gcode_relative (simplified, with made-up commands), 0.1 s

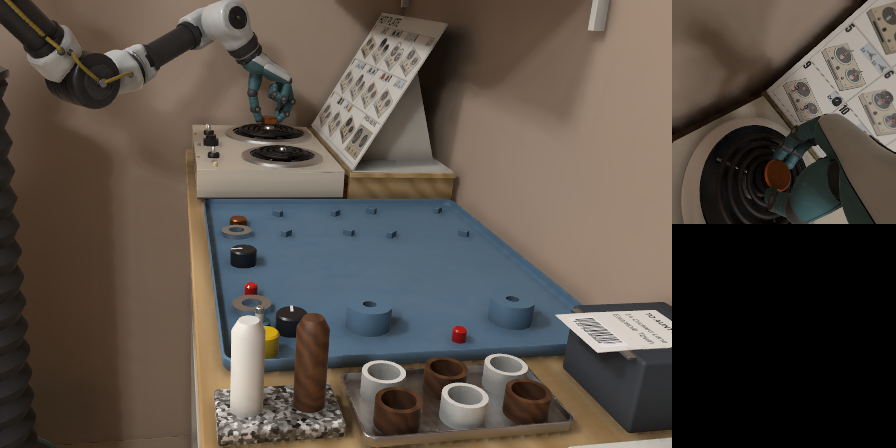R 638 -253 106, 1 -1 -100, 94 -35 1, 29, tips 16 24 124, 24 69 125, 6 68 125, -10 42 56, -22 41 51. Base. Camera -475 -1248 369, 77 55 -32, 60 -80 6

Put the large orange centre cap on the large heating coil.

G91 G1 X0.7 Y-0.1 Z-2.9 A0.0 B0.0 C0.0 S14.9
